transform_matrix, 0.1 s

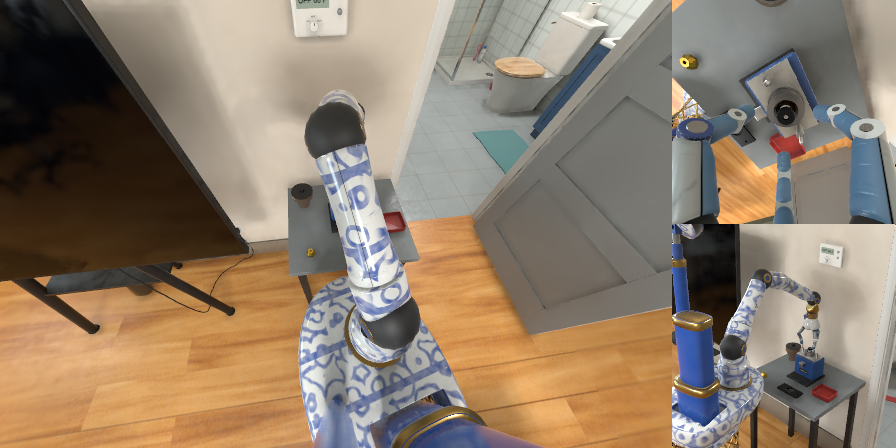R 561 -122 871, 0 0 -100, 33 -95 0, 74, tips 0 -45 147, 39 23 147, -39 22 147. Base. Camera 8 127 1476, 52 -19 -83, -34 -94 0
matrix: 0.945 0.327 -0.002 0.561 0.327 -0.945 0.002 -0.122 -0.002 -0.002 -1.000 0.871; gripper: 0.074; thumb: 0.000 -0.045 0.147; index: 0.039 0.023 0.147; middle: -0.039 0.022 0.147
base: 0.000 0.000 0.000

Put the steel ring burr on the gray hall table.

matrix: 0.953 0.302 0.004 0.564 0.302 -0.953 0.000 -0.122 0.004 0.001 -1.000 0.864; thumb: 0.000 -0.046 0.147; index: 0.039 0.023 0.146
